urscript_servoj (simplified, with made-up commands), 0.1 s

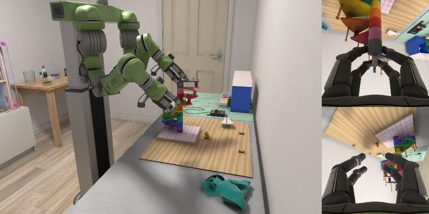R joints 36 -22 88 53 106 -144 -102, 497 -284 1013, 41 58 -71, -82 57 0, 44, tips 18 -30 147, 18 30 146, -18 29 146, -18 -30 147. L joints -53 -6 74 67 8 -136 4, 494 -75 1080, 69 17 -70, -23 97 0, 23, tips 19 18 146, 18 -21 146, -18 -5 146, -18 5 146. Torso joints 679. Base. Camera 762 -1156 1310, -32 89 -31, 94 33 -1
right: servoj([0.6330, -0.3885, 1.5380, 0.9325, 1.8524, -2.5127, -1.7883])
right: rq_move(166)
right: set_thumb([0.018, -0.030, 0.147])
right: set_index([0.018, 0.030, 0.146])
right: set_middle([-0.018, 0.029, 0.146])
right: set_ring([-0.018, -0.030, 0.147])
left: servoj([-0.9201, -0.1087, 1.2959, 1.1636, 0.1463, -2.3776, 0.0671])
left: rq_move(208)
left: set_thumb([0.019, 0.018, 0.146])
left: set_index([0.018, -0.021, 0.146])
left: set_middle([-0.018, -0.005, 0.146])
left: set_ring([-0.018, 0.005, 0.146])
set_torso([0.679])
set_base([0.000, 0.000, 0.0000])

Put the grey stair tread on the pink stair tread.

right: set_index([0.018, 0.031, 0.147])
right: set_ring([-0.018, -0.030, 0.146])
left: servoj([-0.9195, -0.1133, 1.2902, 1.1662, 0.1410, -2.3679, 0.0648])
left: rq_move(237)
left: set_thumb([0.019, -0.004, 0.136])
left: set_index([0.018, 0.012, 0.130])
left: set_middle([-0.018, 0.028, 0.124])
left: set_ring([-0.018, -0.028, 0.125])
set_base([0.000, 0.000, 0.0002])
